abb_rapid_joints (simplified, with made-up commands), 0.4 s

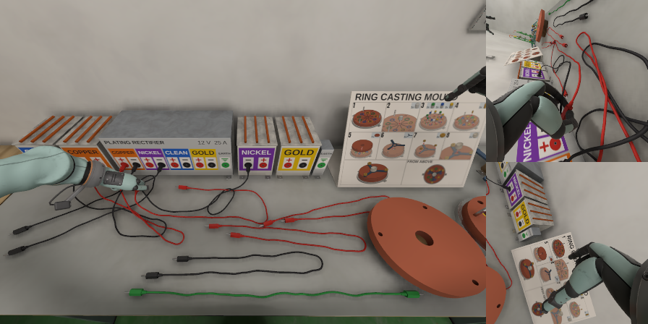R joints 112 110 -74 111 122 -86 28, 471 -409 343, 11 -27 -96, 93 36 0, 61, tips 13 -11 103, 13 89 104, 5 37 63. L joints 72 91 -80 105 138 -38 -83, 514 312 54, 43 3 -90, 0 100 3, 1, tips 15 -30 90, 15 -49 92, 5 -39 52. Torso joints 188. Base. Head 0 34. Camera 183 0 508, 70 0 -72, 0 -100 0
T_ROB_R: MoveAbsJ [112.0,110.5,-73.8,111.3,121.8,-86.3,27.6], v10, fine, tool0;
T_ROB_R: g_MoveTo 60.8;
T_ROB_R: Set_thumb [12.8,-10.6,103.2];
T_ROB_R: Set_index [13.0,88.9,103.9];
T_ROB_R: Set_middle [5.0,36.8,62.5];
T_ROB_L: MoveAbsJ [72.5,90.5,-80.3,105.1,138.1,-37.6,-83.3], v10, fine, tool0;
T_ROB_L: g_MoveTo 1.0;
T_ROB_L: Set_thumb [14.9,-30.0,90.1];
T_ROB_L: Set_index [15.2,-48.8,92.1];
T_ROB_L: Set_middle [5.2,-38.5,52.3];
Set_torso [188.1];
Set_base [0.0,0.0,0.0];
Set_head [0.0,34.4];

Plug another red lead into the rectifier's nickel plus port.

T_ROB_R: g_MoveTo 60.5;
T_ROB_R: Set_thumb [12.6,-10.3,103.3];
T_ROB_R: Set_index [13.4,89.0,104.2];
T_ROB_R: Set_middle [4.8,36.4,63.2];
T_ROB_L: MoveAbsJ [74.7,81.9,-78.8,91.1,145.0,-51.4,-83.1], v150, fine, tool0;
T_ROB_L: g_MoveTo 0.0;
T_ROB_L: Set_thumb [16.9,-46.0,81.1];
T_ROB_L: Set_index [19.2,-32.3,81.6];
T_ROB_L: Set_middle [5.2,-38.6,51.8];
